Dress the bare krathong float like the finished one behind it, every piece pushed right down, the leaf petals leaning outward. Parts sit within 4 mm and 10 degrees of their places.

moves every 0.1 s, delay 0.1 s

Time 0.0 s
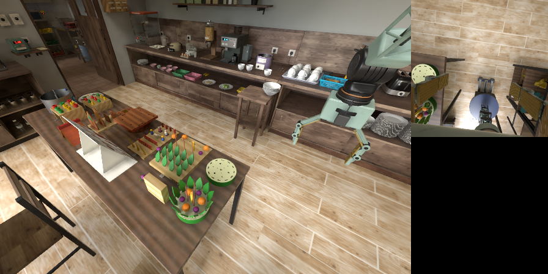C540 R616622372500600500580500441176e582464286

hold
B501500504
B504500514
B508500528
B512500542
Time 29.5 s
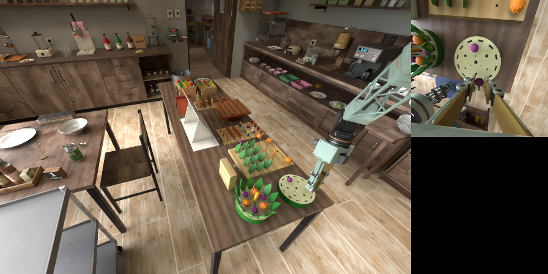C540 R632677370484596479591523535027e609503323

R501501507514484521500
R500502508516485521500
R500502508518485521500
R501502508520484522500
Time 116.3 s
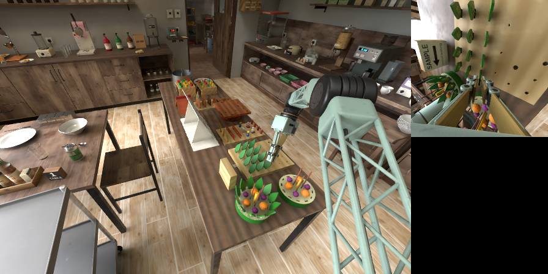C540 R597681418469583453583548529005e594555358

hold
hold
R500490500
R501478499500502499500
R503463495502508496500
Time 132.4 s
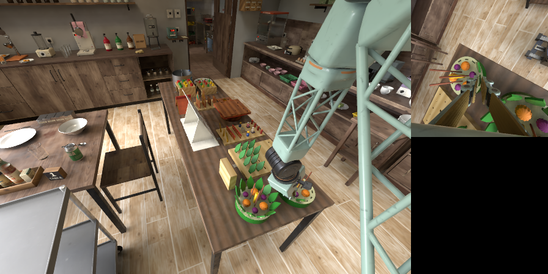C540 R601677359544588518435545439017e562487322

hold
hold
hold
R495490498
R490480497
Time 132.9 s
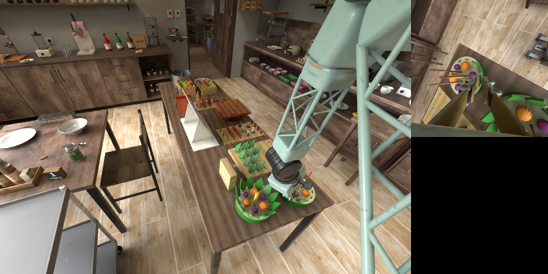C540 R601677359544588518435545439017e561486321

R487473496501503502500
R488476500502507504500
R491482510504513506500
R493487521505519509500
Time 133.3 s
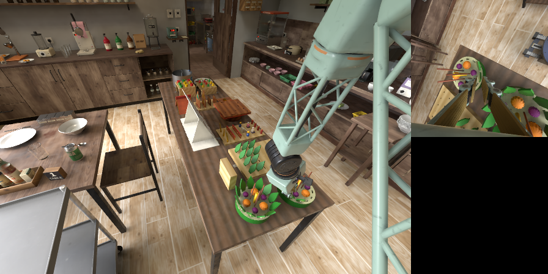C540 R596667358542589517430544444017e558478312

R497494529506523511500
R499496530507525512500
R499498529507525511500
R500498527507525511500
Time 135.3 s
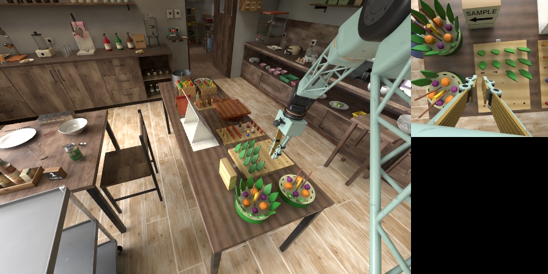C540 R595664413488599495495504600017e583502332

R501503529491534508500
R500503530490534507500
R500503531489534506500
R500504533488534506500
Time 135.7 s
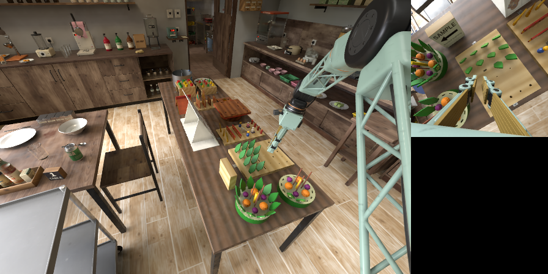C540 R595665426473596490547522586017e590520342

R500505535486533506500
R499507534486530505500
R497508531488526504500
R495512524490522504500
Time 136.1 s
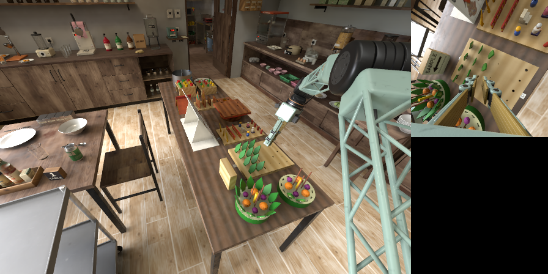C540 R594666440462591485576540551017e595541352

R494515517492517503500
R494516508495511502500
R494513502
R496508499501502501500
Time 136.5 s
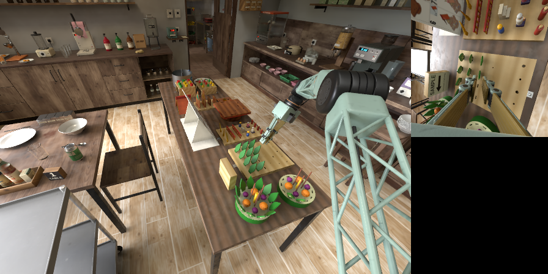C540 R592672446456588483583547529017e597552356

R498504499
hold
hold
hold
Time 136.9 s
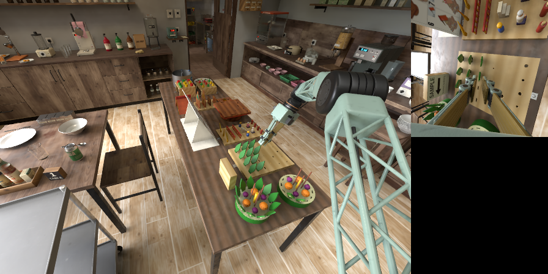C540 R591673446455588485583547529017e597551356

R500500500
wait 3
R495509498
R490517496
R489520496
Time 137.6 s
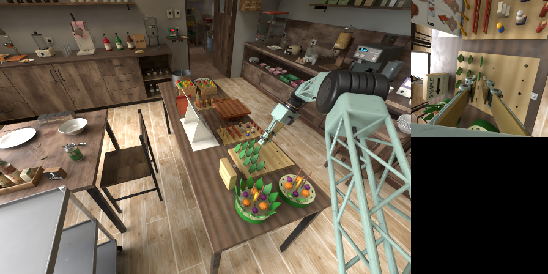C540 R591674446455588485583547529017e596551356

R491516497500500500490
R495509499
R497505499
hold
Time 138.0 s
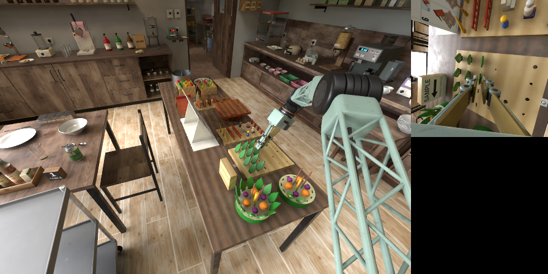C540 R587681445455588485583548529005e595553357

hold
hold
R500489501
R501478500501498499500
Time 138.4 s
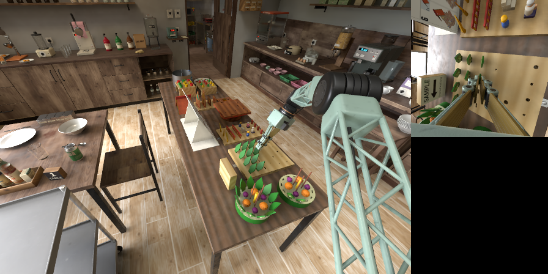C540 R587681444455588485583547529005e595552357

R502466496506490498500
R502464491511480496500
R503463483514472495500
R503467476514469494500
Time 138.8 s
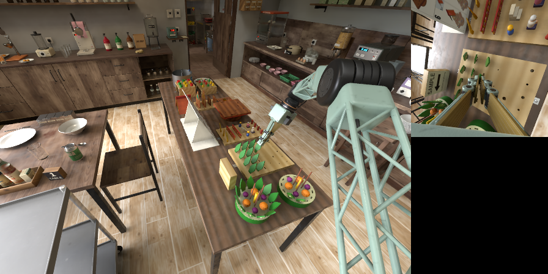C540 R587668442461591487577541549005e591535351

R504474471514467493500
R504479469513466492500
R503484469511465492500
R503487469509465492500
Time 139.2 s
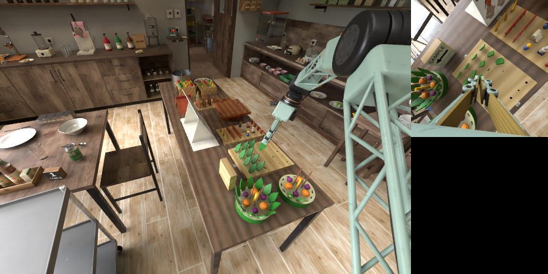C540 R589658430474596492548520585005e584512339

R503490469508465491500
R503491469507465491500
R503494469505465490500
R503496470504465490500
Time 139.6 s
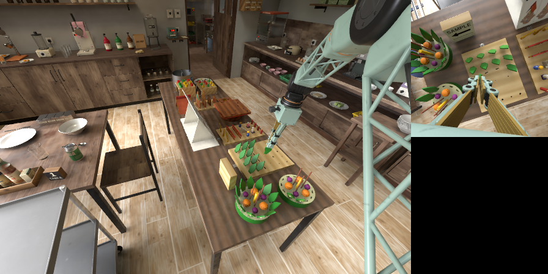C540 R590654418489599496502504600004e578497329

R503497469502465489500
R503497470501465489500
R503499470500465489500
R503500469499465489500
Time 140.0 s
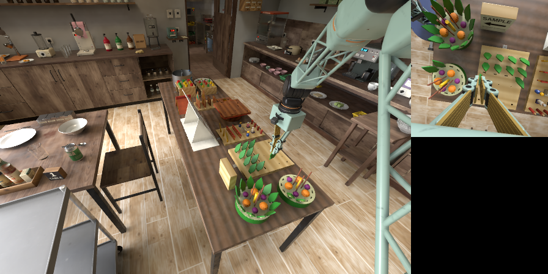C540 R592653405504600500454502589004e571486320

R503501468498465488500
R503503468496465488500
R502504467495466487500
R504506467494467487500
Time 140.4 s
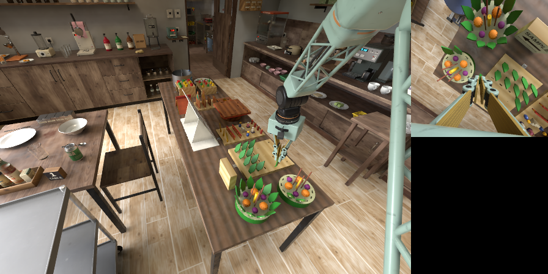C540 R593654392519598504418514556004e565479313

R503509466492467487500
R504511466491468487500
R503516468491471487500
R503520470491474488500
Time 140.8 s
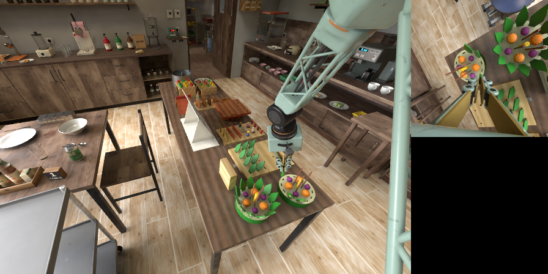C540 R594657378534594508406533511004e559477311

R502524480492478490500
R502525488493484492500
R501522495495491495500
R501518498
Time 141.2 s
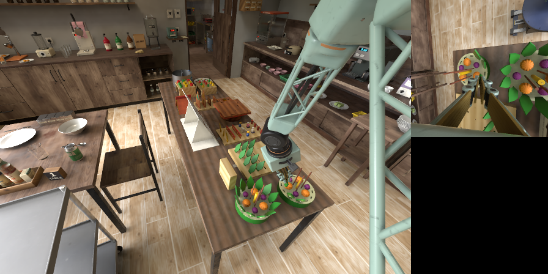C540 R595667370543590510412544481004e556483318

R501509500
R500505500
hold
hold
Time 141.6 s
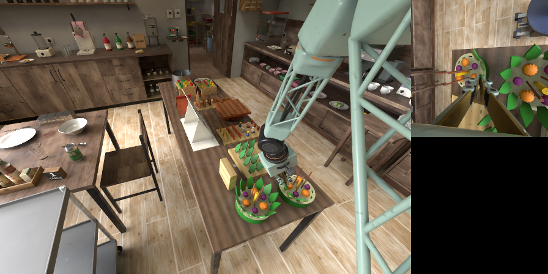C540 R595671370544589509413545479004e556485320

hold
hold
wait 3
R500503500
R500507500
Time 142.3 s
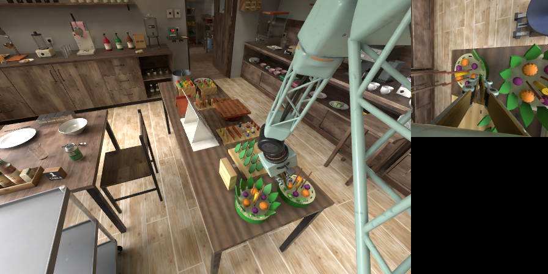C540 R595671370544589509413545479004e556485321

R500510500
R500509500
R500510499
R500510500
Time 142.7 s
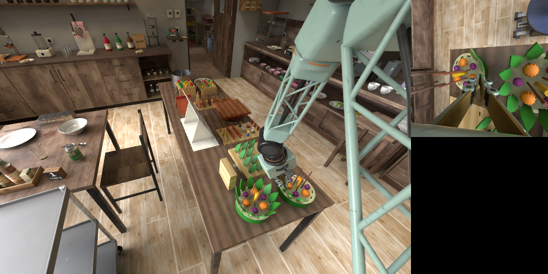C540 R595675370544589509413545479004e556488323

R500509500
R500506500
hold
hold
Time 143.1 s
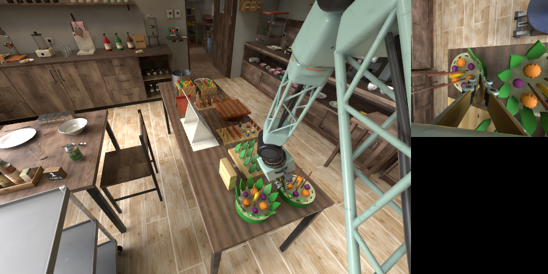C540 R595677370544589510413545479005e556490325

hold
R500501500500500500511
hold
hold
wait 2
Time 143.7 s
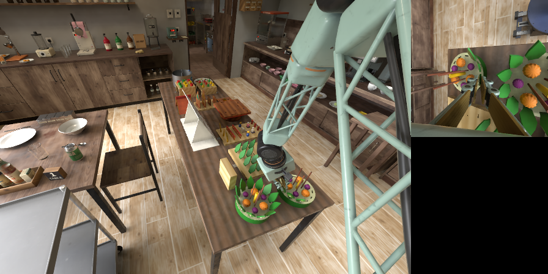C540 R595678370544589510413545479017e556490325

hold
hold
hold
R495489499
R490479498
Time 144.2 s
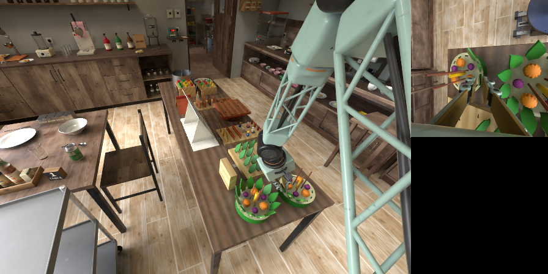C540 R595678370544589509413545479017e556489324

R486472499501502502500
R488476503503506503500
R492482514505513506500
R494487525507520509500
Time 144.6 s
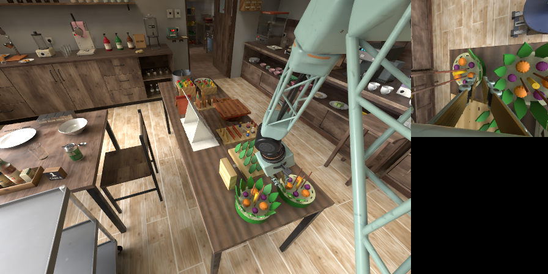C540 R590667371542590510411543486017e554481317

R498493535509526512500
R499496539510530514500
R500498540510532514500
R501499539509533514500
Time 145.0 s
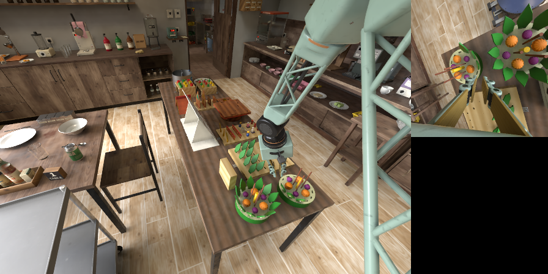C540 R589664385530595507407527526017e560483318

R502500536508534514500
R503500535508534514500
R502500534507534514500
R502501532505534514500
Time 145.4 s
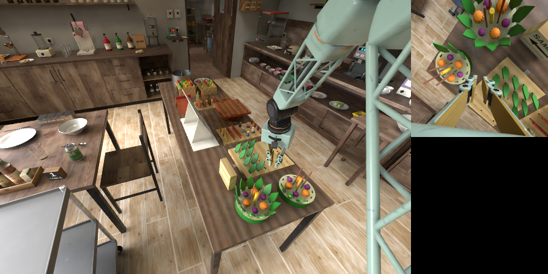C540 R589664399515599506427507568017e567488323

R502502532503535514500
R502502532502535514500
R501501531501534514500
R502502531499534514500
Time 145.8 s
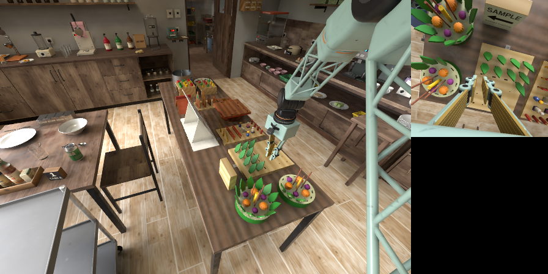C540 R590664412499600504469496595017e575496329

R502502531497535513500
R502503532496535513500
R502502532495535513500
R502503532494534513500
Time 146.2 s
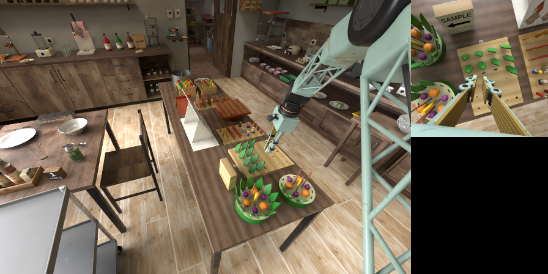C540 R590664425484599503518500598017e583507336

R502504534492534513500
R502504535491534513500
R501505536490533513500
R501505537489533513500
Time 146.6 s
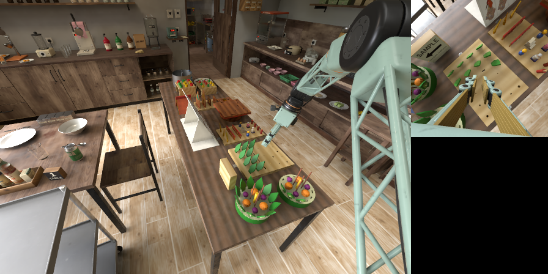C540 R590665439468595501560519578017e590523344

R500506538488531512500
R499509536488527511500
R496512529490522509500
R494516521493517507500
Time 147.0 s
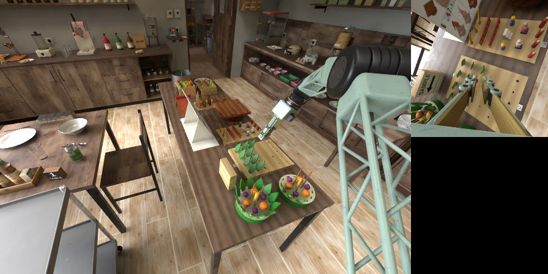C540 R590666453456590500580539547017e595539351

R492515511496511504500
R494514504499506502500
R496509500
R499505499
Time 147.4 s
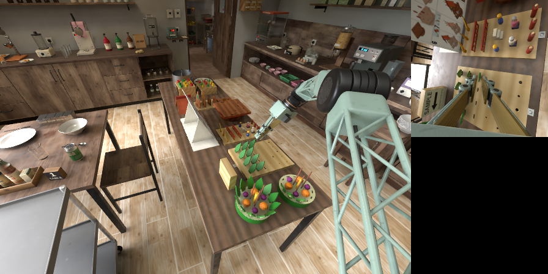C540 R587672458451587500583547529017e597550355

hold
hold
hold
R500500500
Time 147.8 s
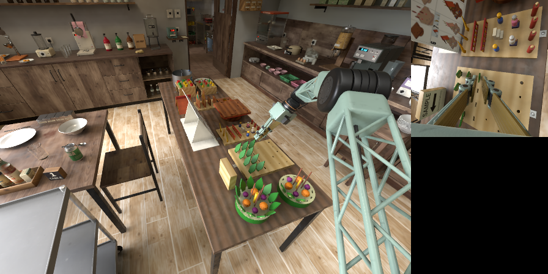C540 R587673458451587501583547529017e597550355

hold
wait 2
R495509500
R490517500
R487521500
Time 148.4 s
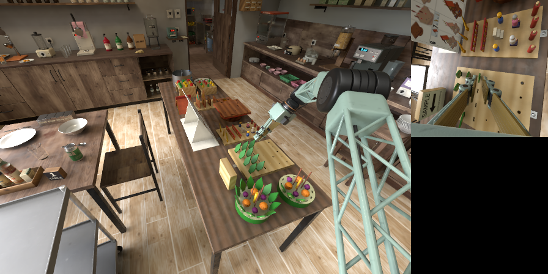C540 R586675458451587501583547529017e596550356

R490516499500500500490
R494509499
R497505500
hold
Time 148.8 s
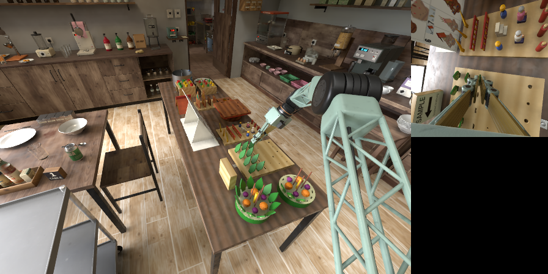C540 R582681458451587501583547529005e594553357

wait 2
R500489501
R501478500500499500500
R503469493503492497500
R504470485506484494500
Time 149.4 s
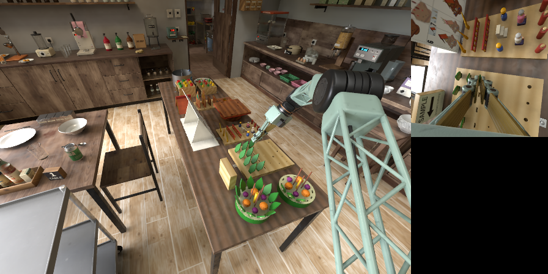C540 R583675458451587501583546531005e594547355

R505471475508475491500
R506473467509470489500
R507478463508466488500
R507481462506465488500
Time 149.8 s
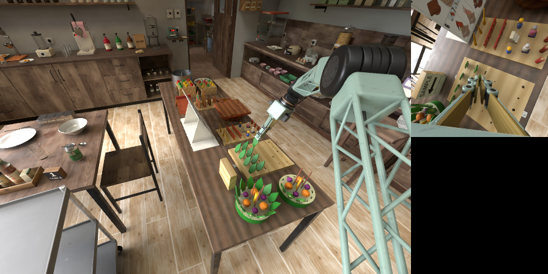C540 R585664447462593498571531563005e588528348

R507485463504464488500
R506488464503464488500
R506489464501463489500
R506492465499463490500
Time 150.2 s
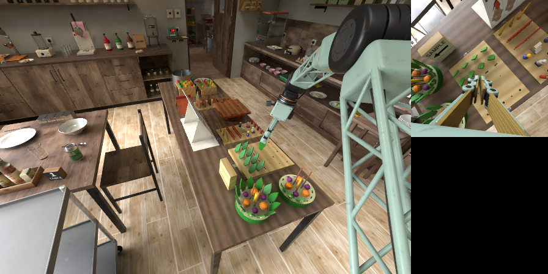C540 R587659434477597493541516590005e583516342

R506494465497463490500
R506494465496463491500
R505496465494463492500
R506498464493463492500
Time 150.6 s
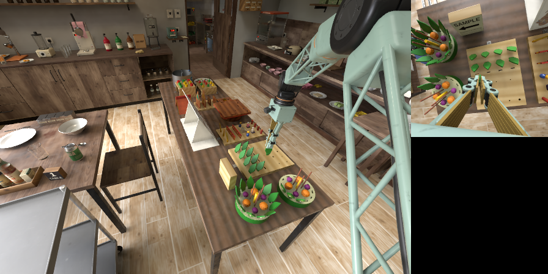C540 R589656420495599486493514599004e575505336

R507500463492464492500
R506501461490464493500
R507504461488464494500
R507508460486465495500
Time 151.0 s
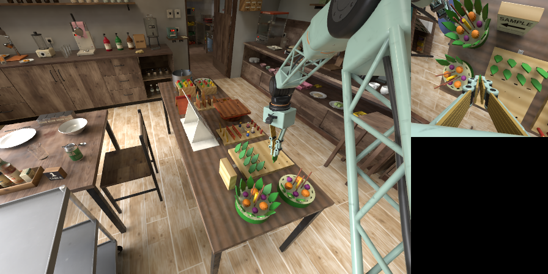C540 R592656403516596479442526577004e566497331

R506513461486467495500
R506517464486471495500
R504522472487476496500
R503525482489482498500
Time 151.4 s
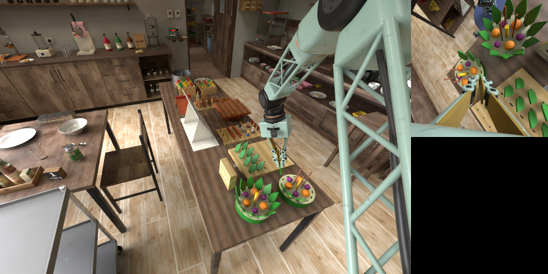C540 R595661388532591474418541540004e560497332

R502523491493490499500
R501517497
R500509500
R500505500
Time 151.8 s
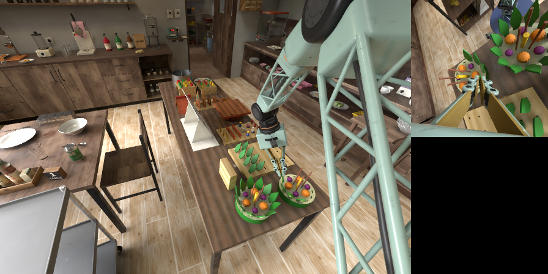C540 R596669385537588471414544525004e559503336

hold
hold
hold
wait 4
R500504500
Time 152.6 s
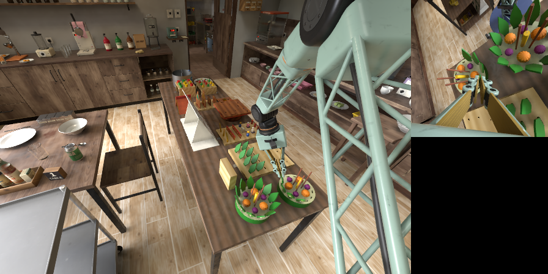C540 R596670384537588471414544526004e559503336

R500508499
R500510500
R500509500
R500509500
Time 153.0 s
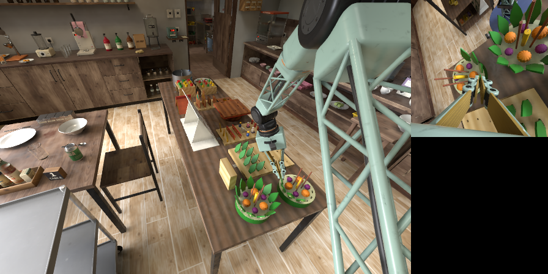C540 R596673384537588470414544526004e560505338

R500510500
R500509500
R500506500
R500503500
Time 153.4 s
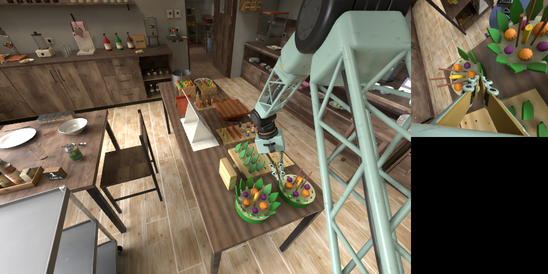C540 R596677384537588470414544526004e560507340

hold
R500501500
hold
R500501500500500500511
hold
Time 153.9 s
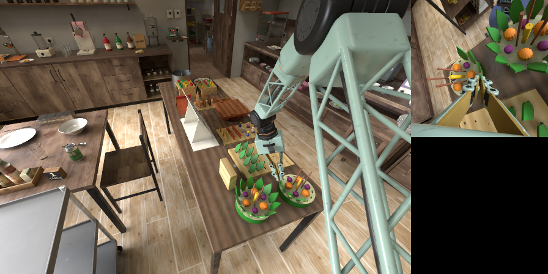C540 R595677384537588471414544526004e560507340

hold
hold
hold
hold
R496489503
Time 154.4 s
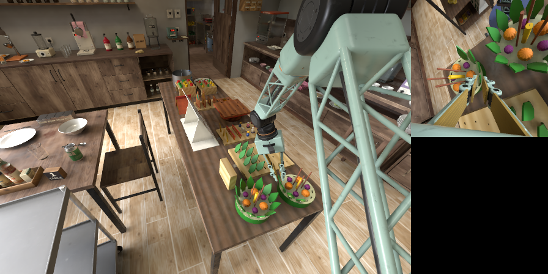C540 R595677384537588470414544526017e560507340

R492479506
R490476508501502500500
R492482507503506500500
R495488509506514501500
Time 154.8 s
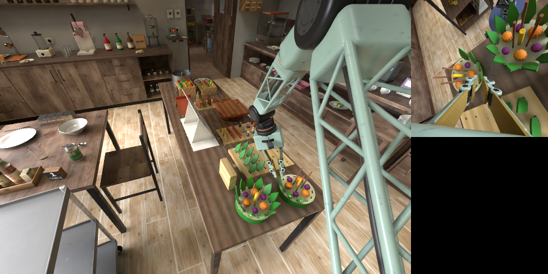C540 R592670387536589471415544528017e558503337

R497490511508521501500
R498496514510529502500
R499499515511534503500
R500499515511537503500
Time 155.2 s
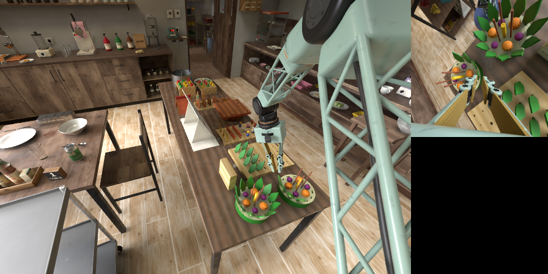C540 R591667391526592472429538559017e563502335

R501500515510537503500
R500501515508537504500
R501501514506537504500
R501502514504538505500
